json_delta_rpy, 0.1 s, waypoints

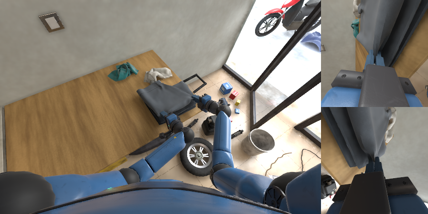R 645 -217 863, 75 47 -45, 38 24 89, 6. L 521 -15 863, 76 47 -45, -38 -24 -89, 9. Base. Head 0 57. Camera 100 0 1599, 54 0 -84, 0 -100 0

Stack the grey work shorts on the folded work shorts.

{"right": {"position": {"x": -10.2, "y": -5.5, "z": -9.1}, "rotation": {"roll": 0.8, "pitch": -1.4, "yaw": 0.0}, "grip": 0.06}, "left": {"position": {"x": -10.3, "y": -4.6, "z": -8.1}, "rotation": {"roll": 1.1, "pitch": -1.4, "yaw": 0.0}, "grip": 0.05}, "base": {"forward": -0.4, "left": -0.1, "turn_left": -0.1}, "head": {"pan": -0.7, "tilt": -0.2}}
